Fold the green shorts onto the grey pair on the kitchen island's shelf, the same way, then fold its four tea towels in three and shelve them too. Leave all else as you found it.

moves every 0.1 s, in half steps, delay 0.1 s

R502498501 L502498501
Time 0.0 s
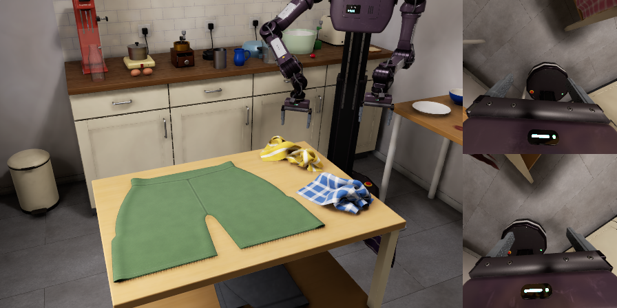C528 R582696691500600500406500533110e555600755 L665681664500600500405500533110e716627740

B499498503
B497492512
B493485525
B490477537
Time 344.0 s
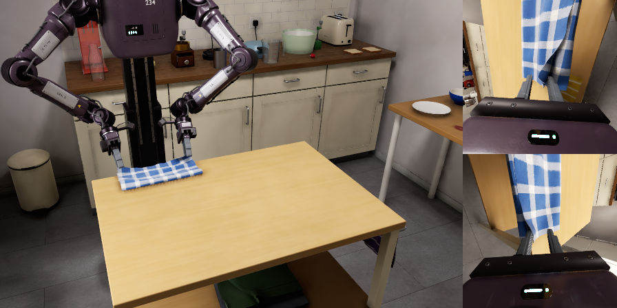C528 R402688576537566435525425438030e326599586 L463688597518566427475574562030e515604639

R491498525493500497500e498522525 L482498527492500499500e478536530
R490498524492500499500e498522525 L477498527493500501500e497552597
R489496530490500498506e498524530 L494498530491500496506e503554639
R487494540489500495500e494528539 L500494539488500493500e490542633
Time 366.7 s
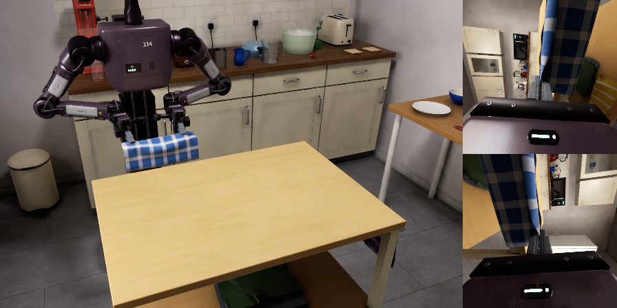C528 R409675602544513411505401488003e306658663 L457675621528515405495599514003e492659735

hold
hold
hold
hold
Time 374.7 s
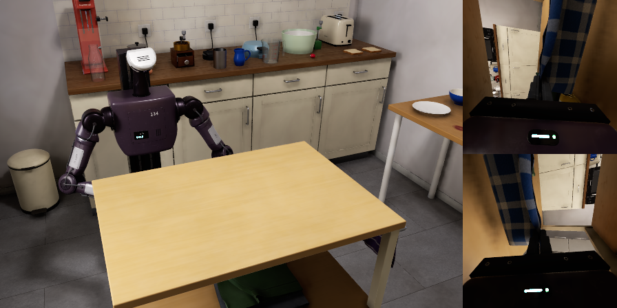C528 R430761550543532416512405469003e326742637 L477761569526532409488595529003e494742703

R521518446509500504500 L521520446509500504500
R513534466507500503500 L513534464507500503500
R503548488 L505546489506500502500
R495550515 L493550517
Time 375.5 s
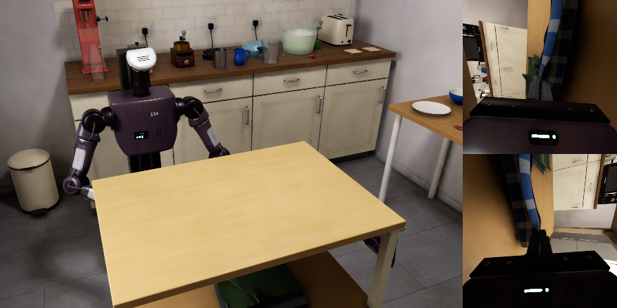C528 R428780554542535416512406467003e329744639 L476780572526535410487594532003e491744703

R481540548494500498500 L481540548493500497500
R481540548493500497500 L481540548493500497500
R482538547491500496500 L482536547493500497500
R485530539493500497500 L483530539493500497500
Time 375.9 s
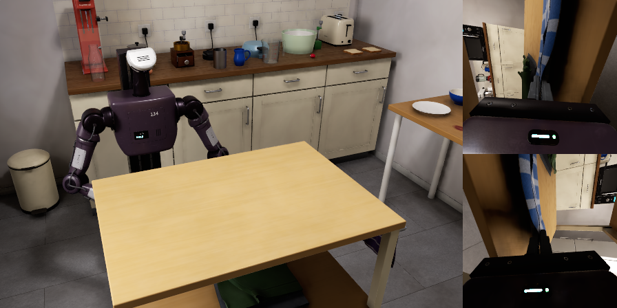C528 R424788564543529415510404472003e326745646 L472788583527529408489596527003e488745709

R490520528494500499500 L490520528494500498500
R496510514 L496510514
hold
hold
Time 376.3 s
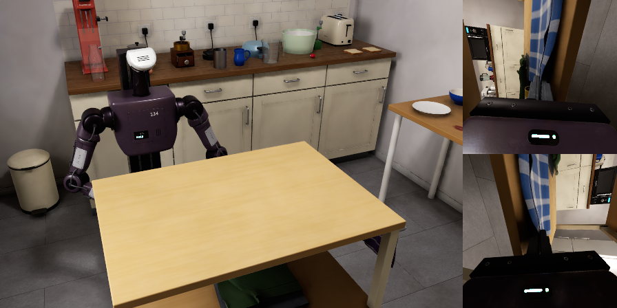C528 R423790567543527414510404474003e326746648 L471791585527527408490596526003e487746711

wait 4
L499498502
hold
hold
hold
R498492499501500498508 L500492500500500500508
R497486501501500498523 L498488499500500500523
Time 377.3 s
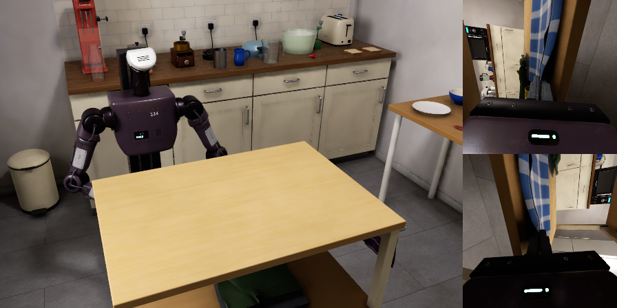C528 R423790567543528414510404474003e326746648 L471790585527527408490596526003e487746711

R499486502 L497486501
R499486502 L499484502
R499490502 L501490503
R498494504 L498494504
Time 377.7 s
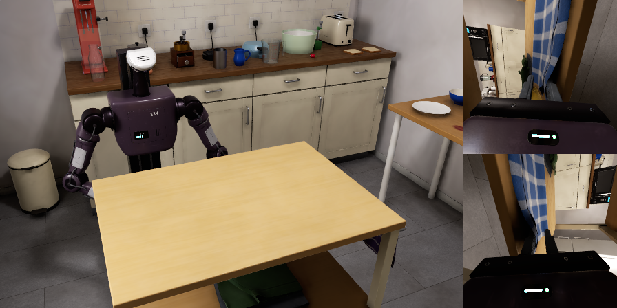C528 R423787567543528414509404474026e325745648 L471787586527528408490596526026e488745712

hold
R498498506 L498498504
R495498511 L496498509
R493498517 L492498518
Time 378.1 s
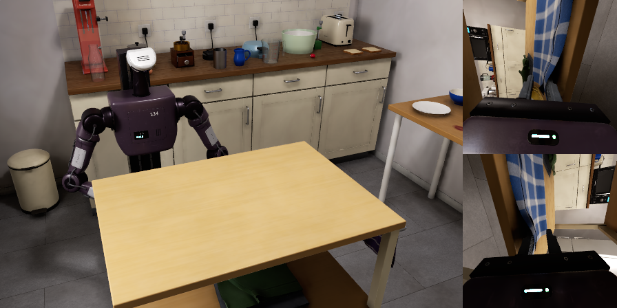C528 R423787568543528414510404474026e324745649 L470787586527528408490596526026e488745713

R491498526 L490498528
R486498537 L486498537
R480494550 L481494548
R477488558 L476488559
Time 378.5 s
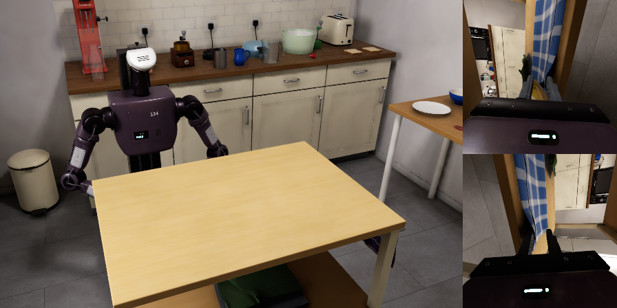C528 R420787574543528414510404474026e320744653 L468787593527528408490596526026e488744718

R477474562504500502500 L477474562504500502500
R479460558509500504500 L477460558509500504500
R481446548511502505500 L481448548512500503500e518484528
R483438539513502506503e472484503 L485438539514498504503e515486520
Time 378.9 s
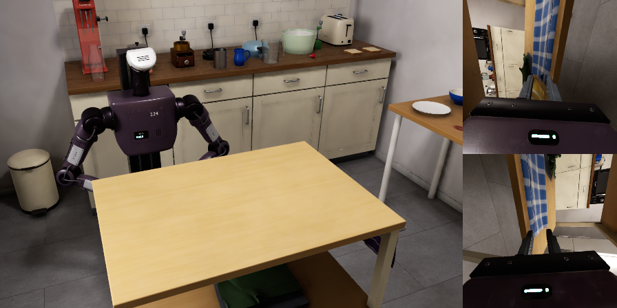C528 R415780587543533416512406469026e313741658 L462780606526533409488595530026e491741726

R487434529513500506500 L489432530513498506500
R492430523513500506500 L490430522513500506504
R494428519513500506500 L492428518511500505500
R493432517511500505500 L493432517511500505500
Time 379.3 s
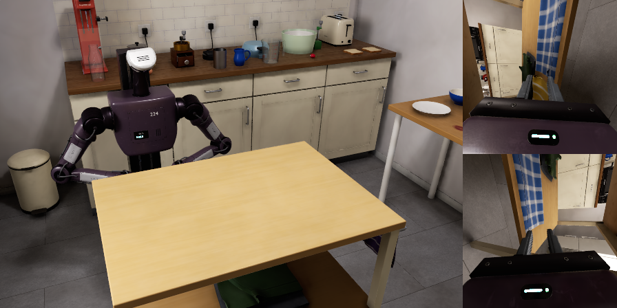C528 R412765594541543420516410460029e310739658 L460765612525543413484590540030e492739729

R495458511 L495458511
R498486504 L498486504
hold
hold
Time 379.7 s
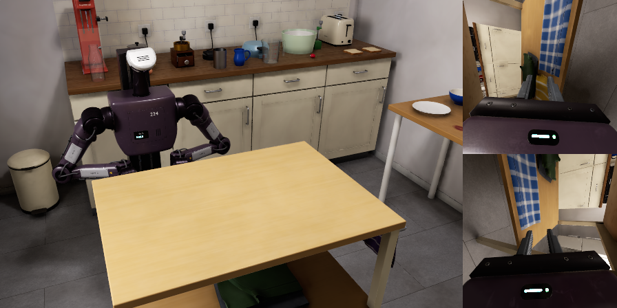C528 R412758595540547421517412456029e310739659 L459758614524547415483588544030e490740729

hold
hold
R500502504494500498500 L499502502494500498500
R499504506487498494500 L498504506487502494500
R499508508478496490500 L496506509478504490500
